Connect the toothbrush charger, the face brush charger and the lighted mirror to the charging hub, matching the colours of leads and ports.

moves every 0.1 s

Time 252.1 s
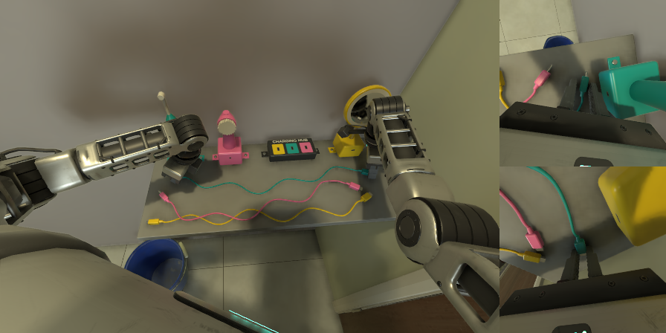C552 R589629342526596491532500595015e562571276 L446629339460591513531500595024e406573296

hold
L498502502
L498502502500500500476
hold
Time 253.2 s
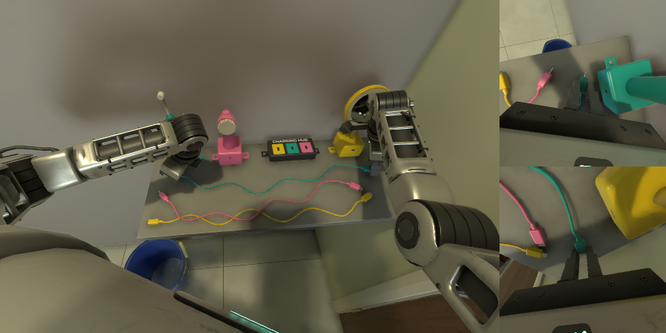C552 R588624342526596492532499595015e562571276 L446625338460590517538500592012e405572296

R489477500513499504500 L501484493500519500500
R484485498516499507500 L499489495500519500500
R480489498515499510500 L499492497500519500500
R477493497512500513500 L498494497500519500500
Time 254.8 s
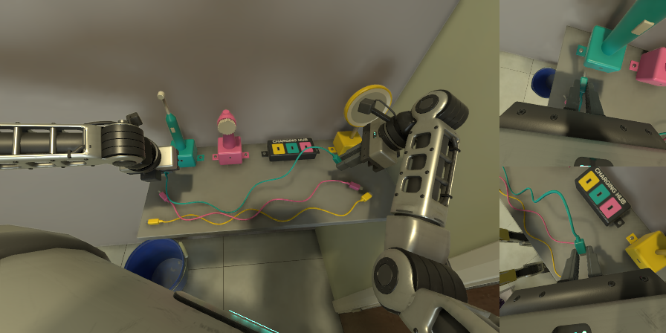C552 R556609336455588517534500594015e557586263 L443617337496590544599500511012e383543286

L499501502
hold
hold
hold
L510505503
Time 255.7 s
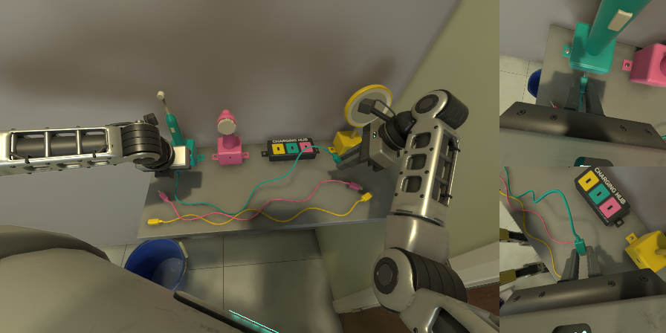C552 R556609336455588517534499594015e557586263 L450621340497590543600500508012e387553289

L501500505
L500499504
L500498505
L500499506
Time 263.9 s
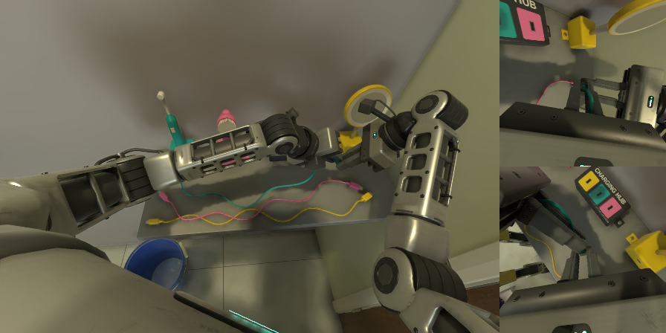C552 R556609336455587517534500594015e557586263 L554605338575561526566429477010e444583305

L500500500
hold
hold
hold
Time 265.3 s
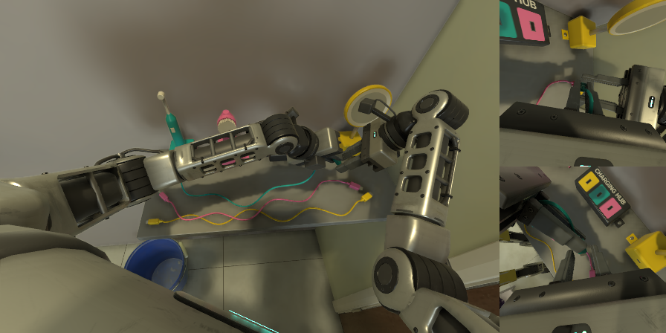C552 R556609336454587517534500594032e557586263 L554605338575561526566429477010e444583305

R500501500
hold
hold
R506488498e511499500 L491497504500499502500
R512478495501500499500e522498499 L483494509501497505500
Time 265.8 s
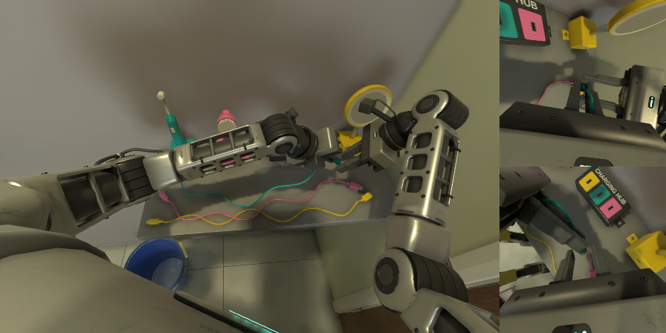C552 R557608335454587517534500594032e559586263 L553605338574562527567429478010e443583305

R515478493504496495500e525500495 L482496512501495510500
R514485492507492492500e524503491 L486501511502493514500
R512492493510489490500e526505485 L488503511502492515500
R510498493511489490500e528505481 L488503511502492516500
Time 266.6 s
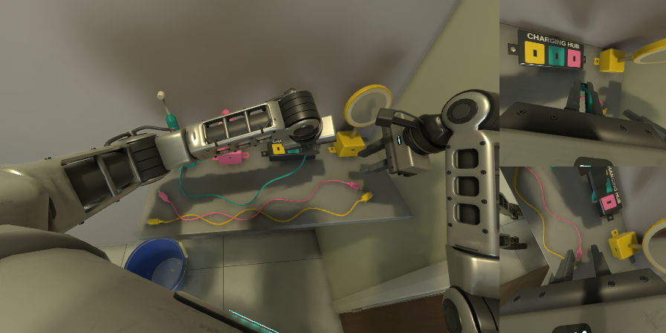C552 R566602330473591531504469595032e579589251 L540605348535583543593465492010e452575312

R501503492509487490500 L487502511502492516500
R499503491508487489500 L487501511502492516500
R495503490506486489500 L487501511502492515500
R492503489505485489500 L488502512502493514500
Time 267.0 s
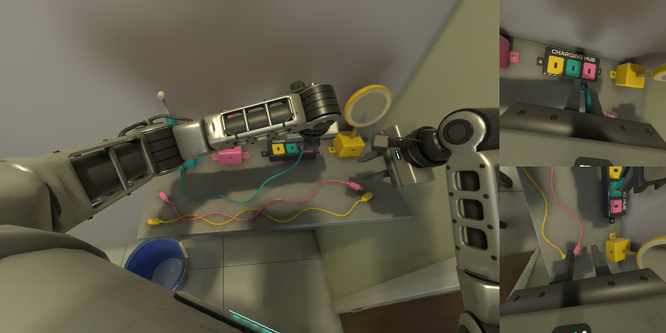C552 R566603326480591537479459589032e583591244 L535606353510587548599487503010e459571314

R489503489504485489500 L491503513502494511500
R487504488503485490500 L493505513501496508500
R486504488502485490500 L495508516
R485503487502484489500 L498510517
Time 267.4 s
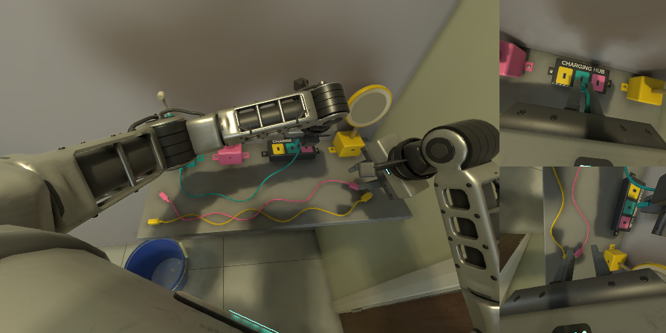C552 R560604321486591538454460579032e585592241 L531608359496587550600500509010e464569315

R485503487502484489500 L499506512
R485504487502485490500 L500502504501500500500
R485504488502485490500
R485503488502484489500
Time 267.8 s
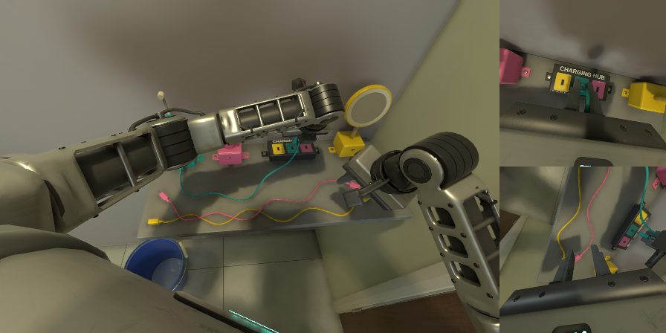C552 R554606315492592539431467564032e587592238 L531610362496586550600500509010e464568315

R486503488502484489500
R485503487503485490500
R485503487503485490500
R485503488502484489500
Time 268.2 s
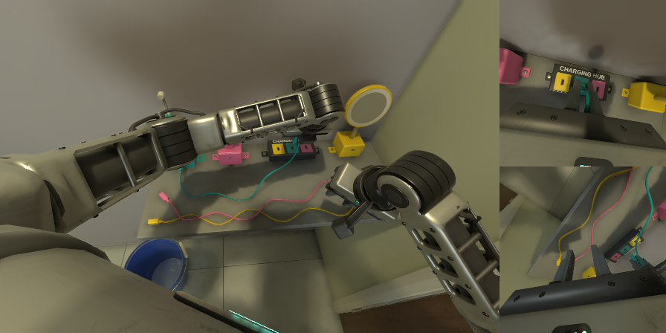C552 R547607309498591542413477544032e588591237 L531610362496586550600500509010e464568314

R485503488502484489500
R485503488502485490500
R485503488502485490500
R486503489502486490500
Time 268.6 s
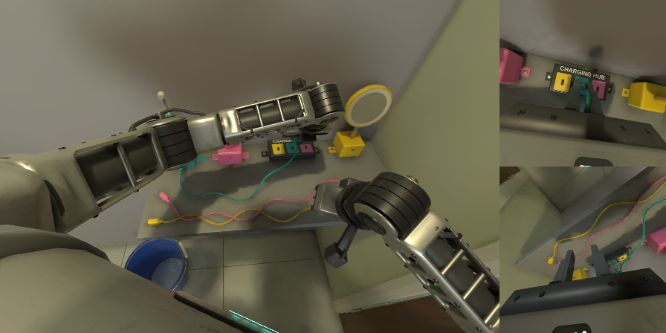C552 R541608304502590545403491522032e589591237 L531610362496586550600500509010e464568314

R489502491502488492500
R492502493501491494500
hold
hold
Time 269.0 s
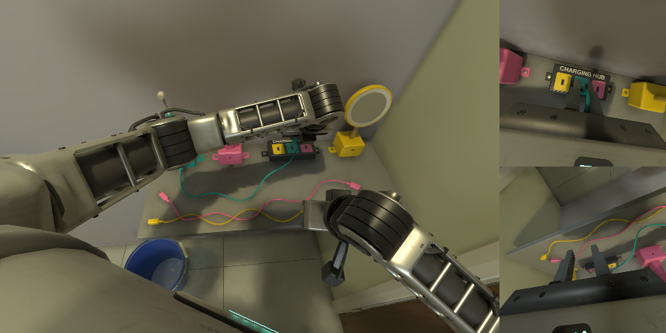C552 R537609301504588547400500509032e589590238 L531610362496586550600500509010e464568314

hold
hold
hold
L500506501499501499500e498499501
L500511501e497501500
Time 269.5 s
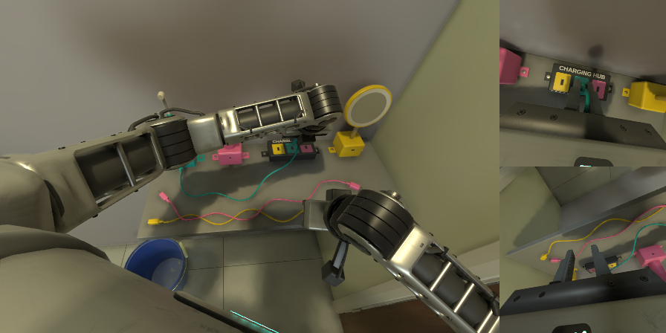C552 R537609301504588547400500509032e589590238 L531612362497587550600499508010e464568315

L500512501499501499500
L501510500
L500507500
L500505500
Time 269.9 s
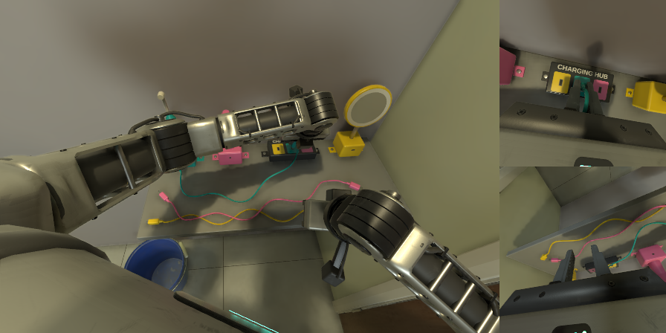C552 R537609301504588547400500509032e589590238 L531615362498587549600499508010e464569314

L500504502
L500504503
R500500500 L500504504
L500504504
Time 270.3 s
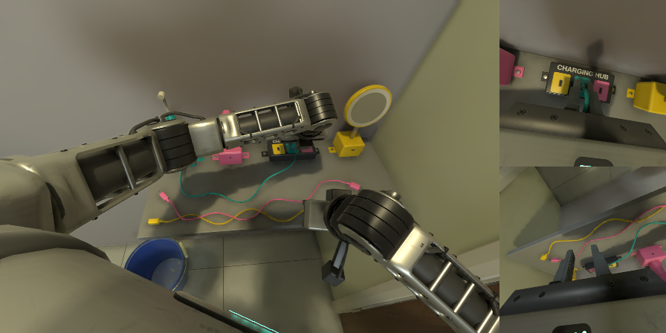C552 R537609301504588547400500509032e589590238 L531616363497587549600499508010e464570314

L500505503
L500507501
L500509501
L500511500
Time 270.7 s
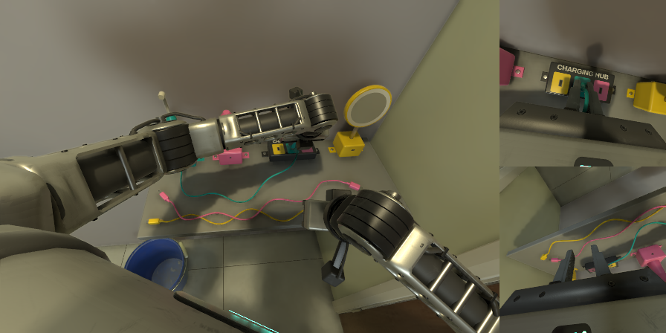C552 R537609301504588547400500509032e589590239 L531616363497587550600499508010e464570314

hold
hold
hold
hold
L500511500
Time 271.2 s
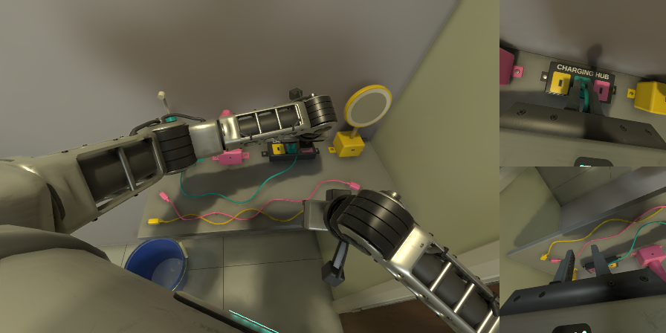C552 R537609301504588547400500509032e589590238 L531617363497587550600499508010e464570314

L500514500
L500515500
L500517501
L500517501
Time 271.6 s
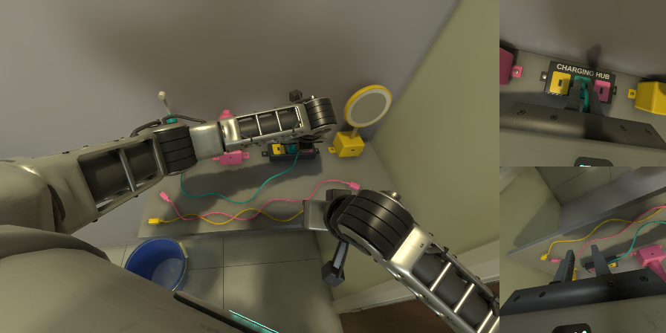C552 R538609301504588547400500509032e589590239 L532618363497586550600499508010e464571314

L500516501
L500516501
hold
hold
hold
L500517501
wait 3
L500511501
L500505501
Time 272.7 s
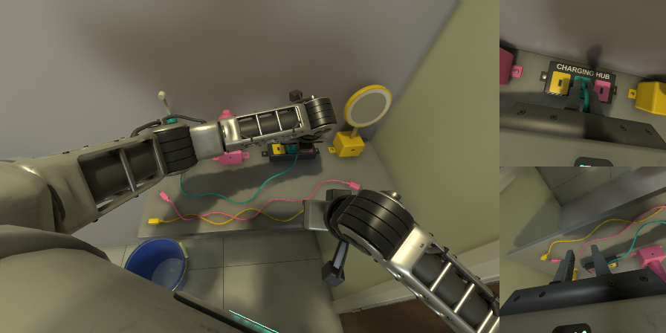C552 R537609301504588547400500509032e589590238 L531618363497587550600499508010e464571314

L500501500
L500498500
hold
L500497500
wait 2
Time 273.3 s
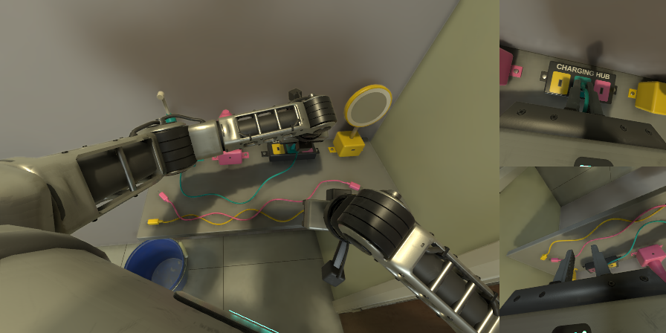C552 R537609301504588547400500509032e589590238 L531618362497587549600499508010e464571313

L500497500500500499517
hold
L500499499500500500500
hold
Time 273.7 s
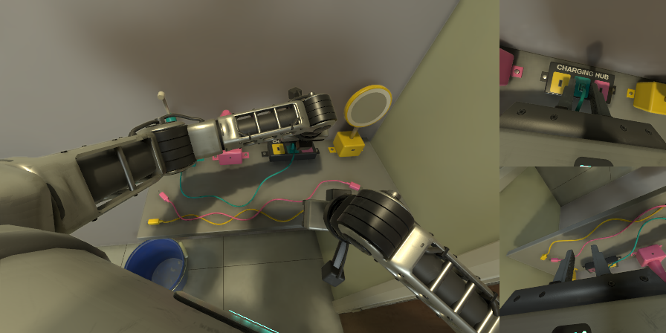C552 R537609301504588547400500509032e589590238 L531617362498587549600498508027e463570313

hold
hold
L500491492
L501479483
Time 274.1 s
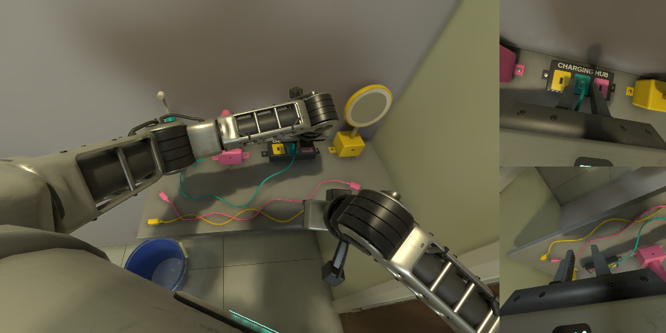C552 R537609301504588547400500509032e589590238 L531614360498587549600498507027e463570313

L498467477500499500500e495493506
R501500501500501500496 L492463474499498500500
R505501504498507503500 L476472475498494500500
R510501508497513506500 L460487477498490500500
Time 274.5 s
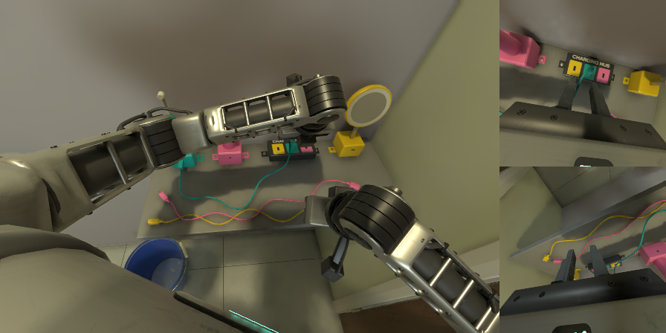C552 R539609302505589545401497516028e588591238 L525601349496588548599498513027e459569315

R513502509496516508500e497501501 L450500481497488500500
R514502510496517508500e497501502 L447506483497487499497
R514502510496518508500e495502502 L446509484497487499500
R513502509496518507500e494502502 L445509484497488500500e454503492
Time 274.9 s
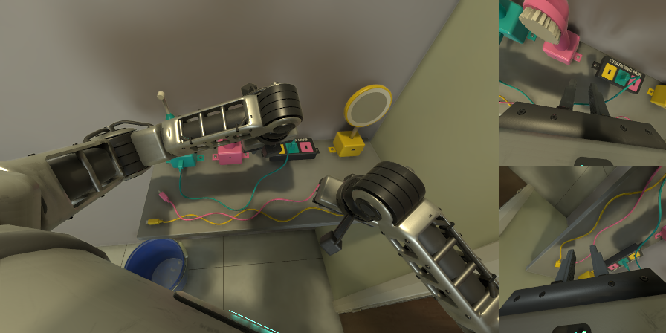C552 R545610307505592538410488541028e587591239 L502603342489590543595497531024e442574312

R513502509496517507500 L446509484497488500500e450490497
R513501510496517508500 L446510484497487499500e448480499
R513501510496517508500 L446510484497487499500e449480494
R513501510496517507500 L446509483496487500500e451485486
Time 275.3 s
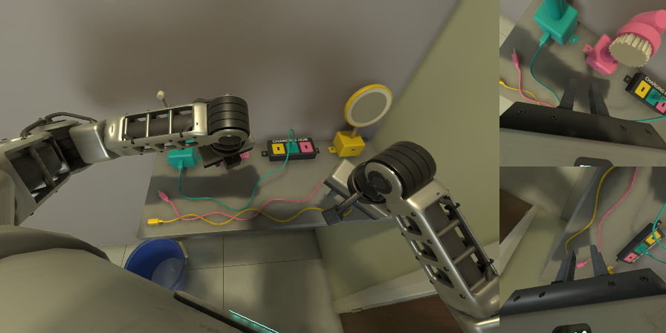C552 R550611311503595531425481564028e584592240 L479607335483591537588497548024e420568310

R513502510496517507500 L446509483496487500500
R513502510497517507500 L447508484497487499500
R513501509497517508500 L448509484497488499500
R512501509496517508500 L448509484497488499500
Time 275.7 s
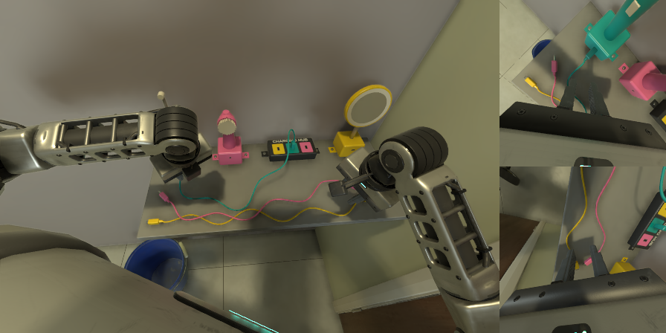C552 R556611315499597525447478582028e581593242 L456610327478593529577498563024e400561300

R512501510496517507500 L451509484497489499500
R513501510496517507500 L457510487498490500500
R513502510496517508500 L472515492498493500500
R513502510496517508500 L488519496
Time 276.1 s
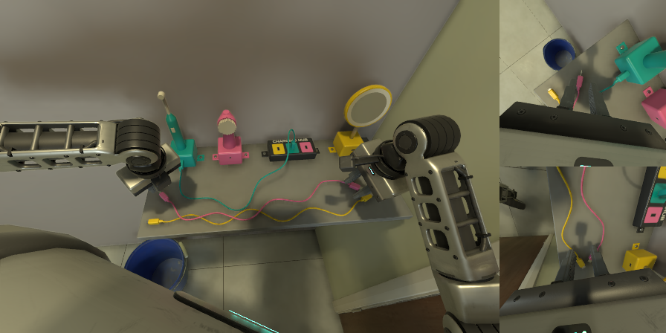C552 R562612319493598520472479594028e579592246 L441616323476594523569500573024e387550290

R512501510496517507500 L497513499
R512501510496517507500
R512501510497517507500 L500501500
R513501511497517507500
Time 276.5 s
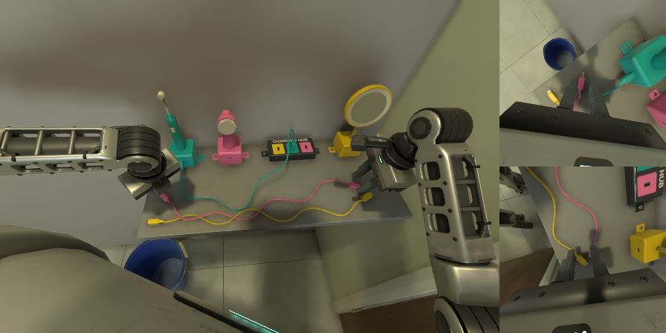C552 R567613324487598516499483599028e576591250 L441618322476594523569500572024e387550290

R513501511496517508500 L500500500
R512501510496517508500
R512501510496517507500
R511502510496517507500
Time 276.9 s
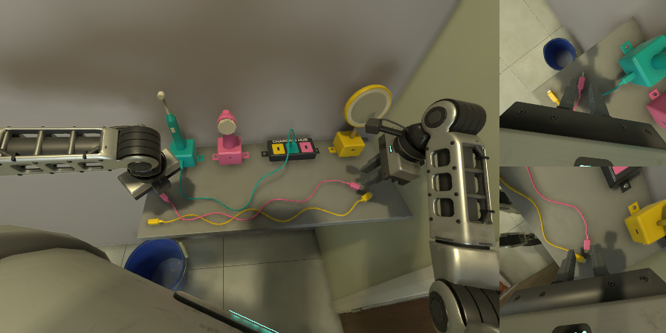C552 R572613328480597514526491596028e575589254 L441618322476594523569500572024e387550290

R508507508496516507500
R505511505497516507500
R502512502498513506500
R501511501498509504500
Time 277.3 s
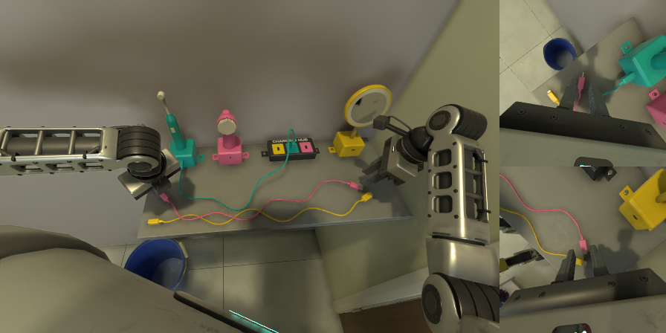C552 R574617330473595515546499589028e573588256 L441618322476594523569500572024e387550290

R500506500
R500502500500502500500
hold
R500500500500500500500
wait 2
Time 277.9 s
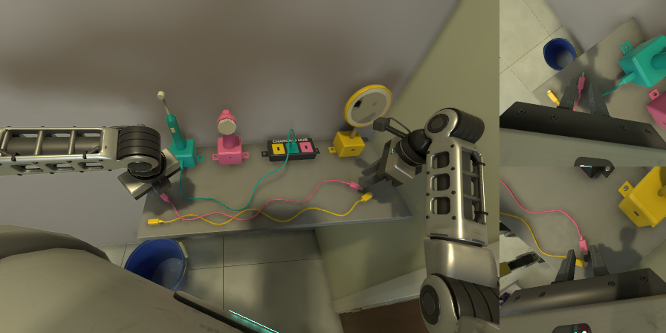C552 R574619330473595515549500587028e572589255 L441618322476594523569500572024e387550290

R501511500 L500511500500499500500
R501521500 L500522500501498500500
R501525500 L500526500
R500521500 L500521500
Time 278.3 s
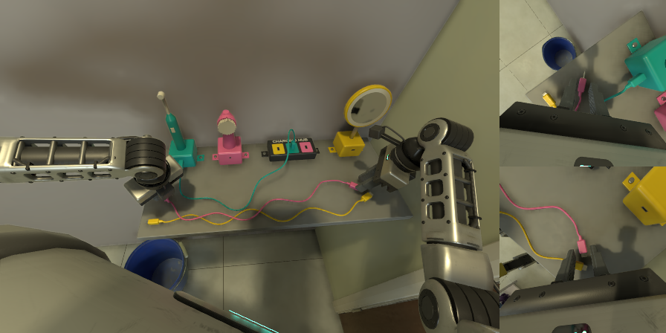C552 R574626330473595515548500587028e572590254 L441626322475594524568499574024e388554289

R500513499 L500513500
hold
R500500500 L500500500
R500500500500500500472 L500500500500500500476
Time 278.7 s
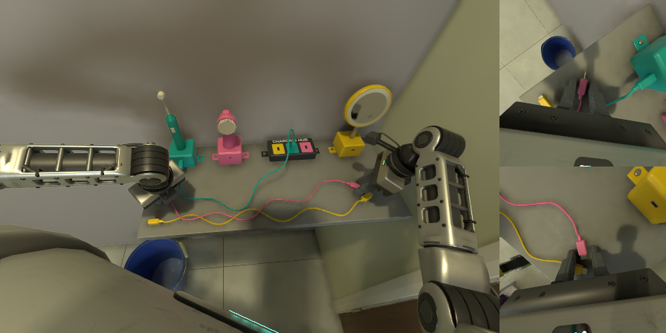C552 R574629330473595515548500588028e572590253 L441629322475594524568499574024e389555289

hold
hold
hold
hold
hold
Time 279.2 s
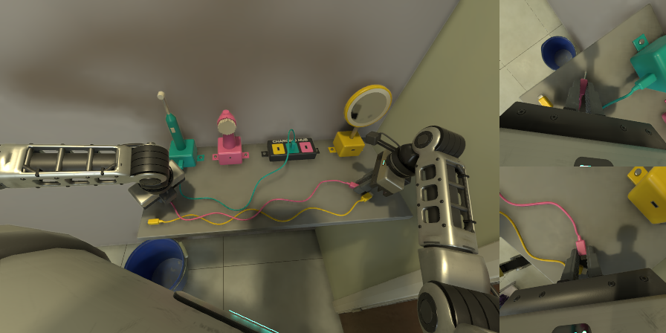C552 R574629330473595515548500588015e572590253 L441629322475594524568500574012e389555289

R500488500e504498501 L500487500
R498477500e505497503 L502473501500501500500
R492473499502499505500 L508467503500505500500
R485475498505498510500 L515469505499509500500
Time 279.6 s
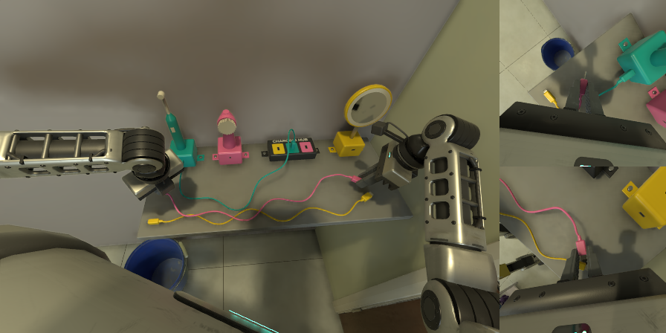C552 R572620330468593517548500588015e573590254 L443618323476594525571499570012e388552290

R480481497506497513500 L522478508499514501500
R477487497507497515500 L527489510500518501500
R476491497507497516500 L529497511501519500500
R476492497507497516500 L529500511501519499500
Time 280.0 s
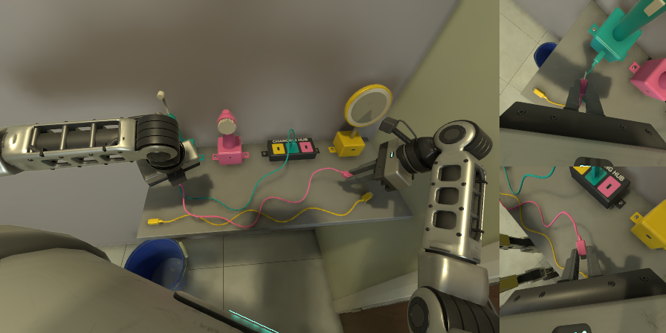C552 R562614328448582524544501590015e568592251 L455613328483594530587500549012e393557295

R476493496507496516500e493507490 L529501510500519500500
R477493496507496515500e498506488 L529502510500519500500
R478493496507497515500e494506489 L530501511500519500500
R477492496507497516500 L529502511500518500500
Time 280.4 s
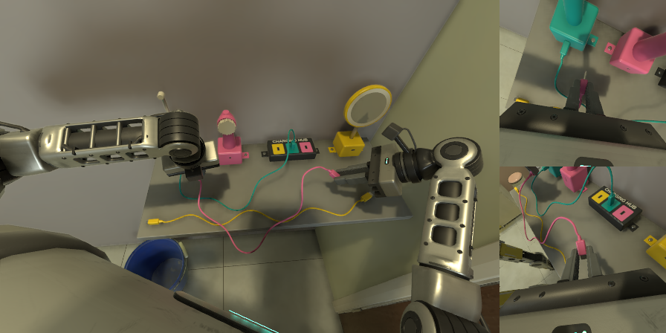C552 R552611327430565529539501592015e566595247 L467614332492594533597500523012e400562300

R477492496507497516500 L526503510500515500500
R479493496507497514500 L522503510500511499500
R484494497505498511500 L518506512500506499500
R489495498503498508500 L514508514
